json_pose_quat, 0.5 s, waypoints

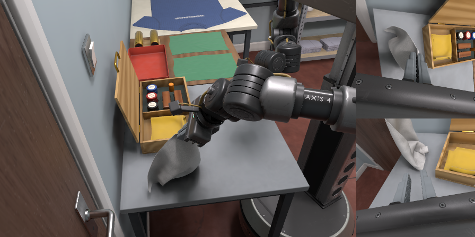R 427 -66 964, 85 14 -50, 15 -99 -2, 20. L 623 8 1022, 27 -54 -80, -61 -73 29, 2. Camera 852 500 1553, -31 -69 -66, -89 46 -6
{"right": {"position": [0.427, -0.066, 0.964], "rotation": [0.047, -0.865, -0.058, -0.497], "gripper": 0.020}, "left": {"position": [0.623, 0.008, 1.022], "rotation": [0.230, 0.904, -0.283, 0.222], "gripper": 0.002}}

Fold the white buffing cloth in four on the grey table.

{"left": {"position": [0.628, -0.017, 1.094], "rotation": [0.152, 0.888, -0.402, 0.161], "gripper": 0.000}}
